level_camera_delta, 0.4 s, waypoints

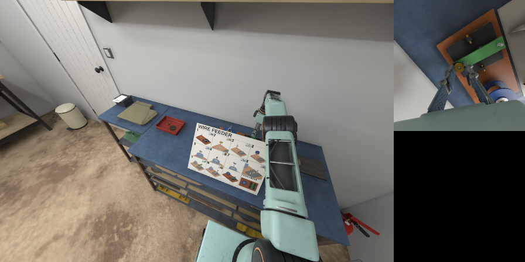R 404 657 631, 0 100 0, -62 0 -78, 26. Base. Camera 1543, 0 71 70, 100 0 0

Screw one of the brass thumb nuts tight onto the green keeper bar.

R502499500500595499474 B500500500
